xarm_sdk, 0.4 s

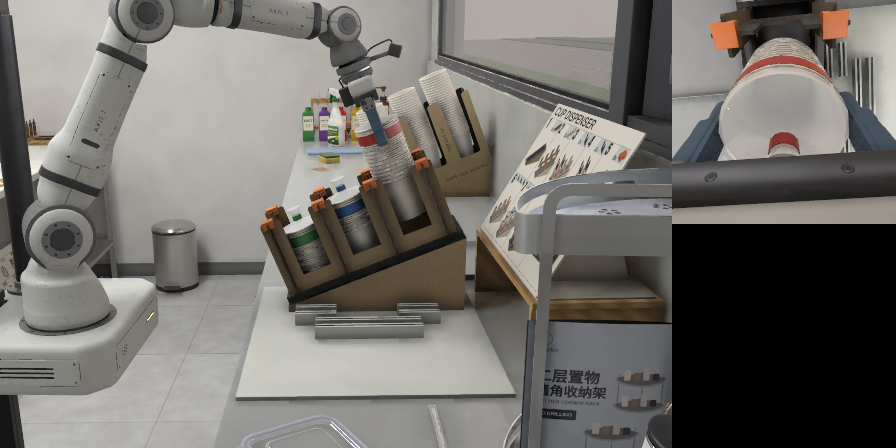R 621 256 353, 36 2 -93, 5 -100 0, 89. Camera 602 -1214 573, -5 96 -26, 100 5 -1
arm.set_servo_cartesian([620.7, 255.5, 353.3, -180.0, -21.2, 2.7])
arm.set_gripper_position(685)

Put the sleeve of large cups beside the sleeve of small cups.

arm.set_servo_cartesian([639.3, 256.2, 301.9, -180.1, -21.6, 2.7])
arm.set_gripper_position(669)
